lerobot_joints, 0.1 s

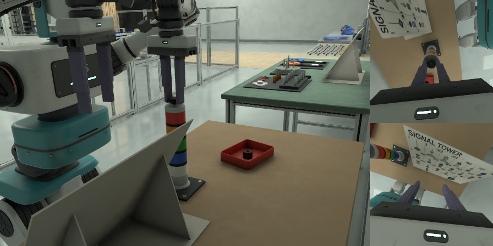R joints 129 44 -90 104 -55 108 -124, 366 -190 1089, 0 0 -100, 17 -99 0, 76. L joints 123 23 -95 96 -59 95 -26, 402 67 1034, 0 0 -100, -99 16 0, 29. Torso joints 273. Base. Camera 837 -693 1265, -45 83 -33, 89 46 -4
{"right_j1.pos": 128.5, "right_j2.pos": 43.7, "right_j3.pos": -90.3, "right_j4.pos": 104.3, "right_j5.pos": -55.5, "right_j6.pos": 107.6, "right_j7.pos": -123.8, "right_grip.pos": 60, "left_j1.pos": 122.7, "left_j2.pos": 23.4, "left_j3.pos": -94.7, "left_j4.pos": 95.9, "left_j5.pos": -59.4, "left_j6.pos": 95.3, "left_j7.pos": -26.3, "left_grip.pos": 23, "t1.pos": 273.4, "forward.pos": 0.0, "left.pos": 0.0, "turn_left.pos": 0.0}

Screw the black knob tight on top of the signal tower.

{"right_j1.pos": 128.4, "right_j2.pos": 43.7, "right_j3.pos": -90.4, "right_j4.pos": 104.2, "right_j5.pos": -55.5, "right_j6.pos": 107.6, "right_j7.pos": -123.9, "right_grip.pos": 60, "left_j1.pos": 118.8, "left_j2.pos": 23.5, "left_j3.pos": -90.0, "left_j4.pos": 95.5, "left_j5.pos": -62.5, "left_j6.pos": 98.6, "left_j7.pos": -52.3, "left_grip.pos": 18, "t1.pos": 273.5, "forward.pos": 0.0, "left.pos": 0.1, "turn_left.pos": 0.0}
